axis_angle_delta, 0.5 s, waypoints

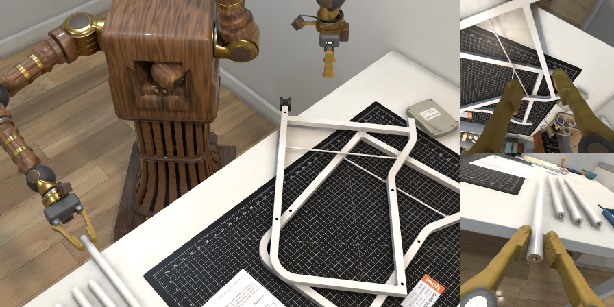R 655 -117 769, 71 67 -22, 69 -72 -1, 18. L 239 470 1007, -1 14 -99, -99 11 2, 43. Camera 1299 252 1878, -65 -2 -76, -5 100 1

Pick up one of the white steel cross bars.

right position: -0.1 0.0 0.0; rotation: -0.93 -0.36 -0.02 0.5; gripper: 3.4
left position: 0.0 0.0 0.0
